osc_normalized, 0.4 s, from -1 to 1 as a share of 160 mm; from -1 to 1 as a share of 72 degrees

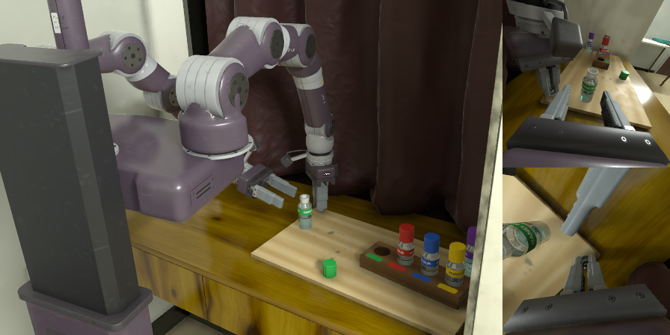R 508 -210 36, -1 0 -100, 75 67 -1, 12. L 430 -144 83, -11 -96 -26, -99 12 0, 57. Base. Camera -734 -704 770, 79 44 -42, 46 -88 -6

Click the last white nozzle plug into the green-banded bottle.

[-0.140, 0.007, 0.376, 0.006, 0.000, 0.180, 0.81, 0.001, -0.001, -0.001, 0.000, 0.000, 0.000, -0.20, 0.000, 0.000, 0.000]
